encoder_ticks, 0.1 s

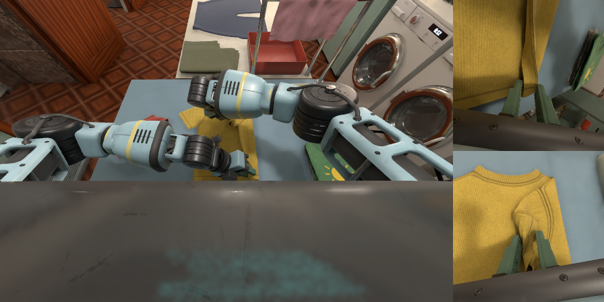R joints 100 -5 -98 61 52 -96 65, 582 -21 831, 34 -45 -82, 0 -88 48, 24. L joints 90 26 -100 119 54 -40 99, 331 -75 830, -1 -69 -72, -1 -72 69, 22. Torso joints 428. Base. Head 0 63. Camera 166 0 1317, 45 0 -89, 0 -100 0
3185,1991,929,2746,2635,954,2790,24,3075,2348,911,3403,2668,1596,3177,22,428,0,0,2048,2048,2766

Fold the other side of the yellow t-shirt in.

3186,2008,943,2770,2638,964,2798,25,3091,2339,912,3408,2681,1562,3187,22,428,0,0,2048,2048,2765
